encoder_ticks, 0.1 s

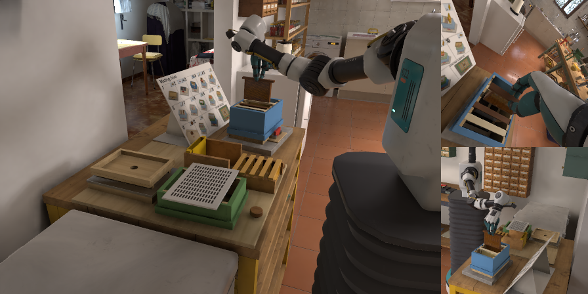R joints 39 58 59 6 -101 72, 339 -763 266, 0 0 -100, -34 -94 0, 10, tips 15 35 124, 23 61 125, 6 61 125, -10 42 56, -22 42 51. Torso joints 434. Base. Camera 304 577 572, 12 -90 -42, -99 -14 1
2493,2709,2721,2121,901,2873,10,15,35,124,23,61,125,6,61,125,-10,42,56,-22,42,51,434,0,0,2048

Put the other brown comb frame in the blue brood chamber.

2494,2709,2721,2121,901,2873,0,16,60,114,22,48,120,5,48,119,-10,43,56,-21,41,52,434,0,0,2048
